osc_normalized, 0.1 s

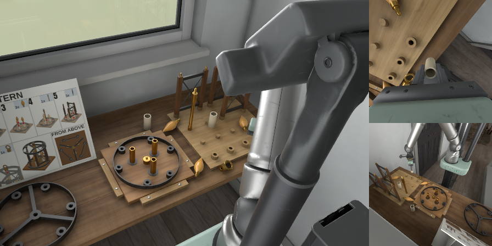R 353 -339 835, 0 0 -100, -75 -66 0, 28. Camera -203 416 1719, 60 -44 -67, -51 -85 10

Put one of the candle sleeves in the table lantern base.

[0.055, 0.120, 0.027, 0.004, 0.000, 0.052, 0.61]
